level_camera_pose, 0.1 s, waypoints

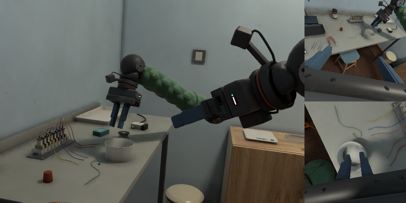R -103 250 907, -18 92 -35, -89 -1 45, 22. L 95 104 484, -58 48 66, 72 -8 69, 110. Camera 366, 1 18 98, 100 -7 0
R474562477482592465411499545022 L524526371442548566572492569110

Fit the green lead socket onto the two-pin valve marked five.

R468569468483592466410500544022
